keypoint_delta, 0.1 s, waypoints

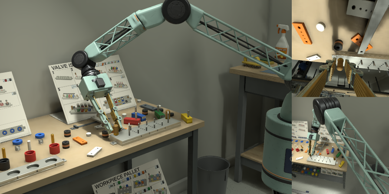R -146 561 1473, 41 71 -57, 81 0 59, 34. Base. Camera 621, -1 28 96, 100 2 0

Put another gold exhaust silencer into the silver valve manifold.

R493497489521504515509505529 B500500500
